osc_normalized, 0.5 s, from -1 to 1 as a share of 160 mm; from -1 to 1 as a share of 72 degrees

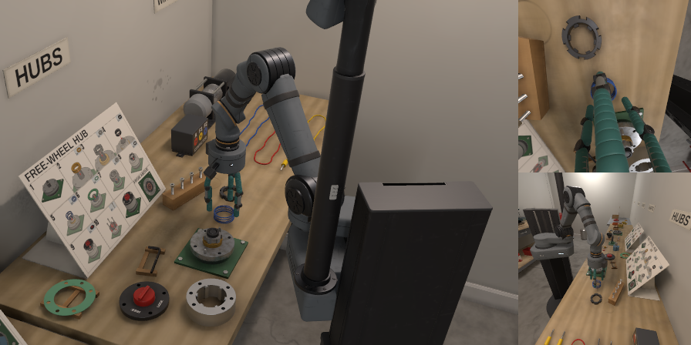R 397 321 45, 0 -1 -100, 15 -99 1, 75. Base. Camera -899 435 1013, 83 -13 -55, -11 -99 7

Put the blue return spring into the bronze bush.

[-0.007, 0.009, -0.120, 0.000, 0.000, 0.000, 0.11, 0.000, 0.000, 0.000]
